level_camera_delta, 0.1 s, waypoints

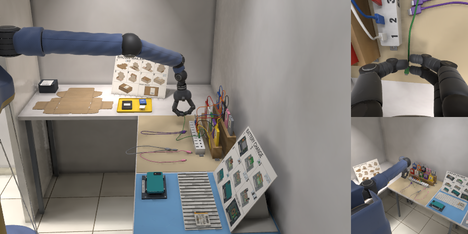R 78 949 2113, 11 99 3, -99 11 -1, 0, tips 0 -13 158, 15 8 159, -15 10 160. Base. Camera 1012, 1 42 91, 100 -3 0

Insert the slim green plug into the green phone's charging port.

R510460466498463472500t500503499i500500500m500497498 B500500500
